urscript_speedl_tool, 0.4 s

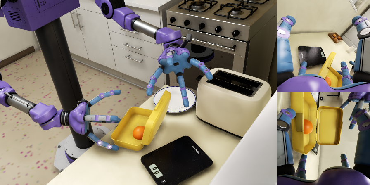R -173 731 811, 99 14 -1, 9 -70 -71, 195, tips 0 -110 179, 109 0 179, 0 110 179, -110 0 179. L 79 582 807, -2 15 -99, -25 -96 -14, 195, tips 0 110 179, 110 0 179, 0 -110 179, -110 0 179. Camera 832, -7 60 80, 99 11 0

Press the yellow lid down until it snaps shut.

speedl(in_tool([0.018, -0.010, 0.036, -0.05, -0.05, 0.01]), a=5) # right
rq_move(0) # right
set_thumb([0.000, 0.000, 0.000]) # right
set_index([0.000, 0.000, 0.000]) # right
set_middle([0.000, 0.000, 0.000]) # right
set_ring([0.000, 0.000, 0.000]) # right
speedl(in_tool([-0.047, 0.016, -0.035, -0.01, -0.29, -0.04]), a=5) # left
rq_move(0) # left
set_thumb([0.000, 0.000, 0.000]) # left
set_index([0.000, 0.000, 0.000]) # left
set_middle([0.000, 0.000, 0.000]) # left
set_ring([0.000, 0.000, 0.000]) # left
